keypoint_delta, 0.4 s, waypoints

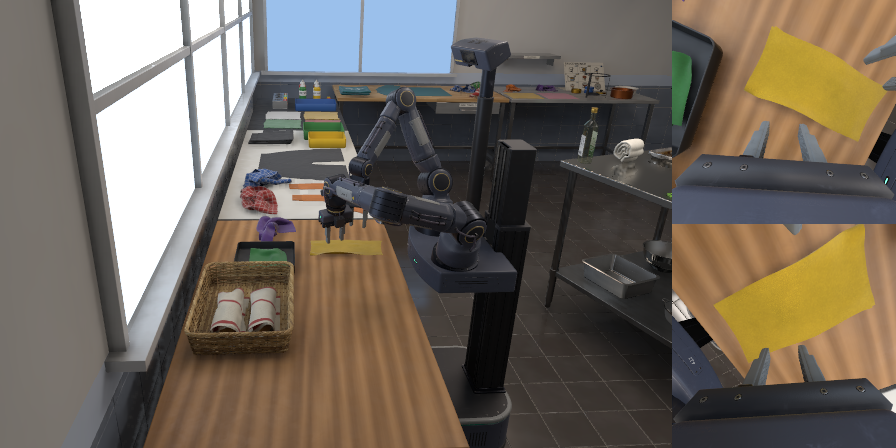R 101 821 1950, -1 100 1, -95 -1 32, 40. L 13 820 1810, -1 97 23, 92 -8 37, 41. Base. Camera 905, 1 39 92, 100 -2 0

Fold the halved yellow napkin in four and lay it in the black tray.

R453514515511496486496498443 L546510559510508458492499498 B500500500
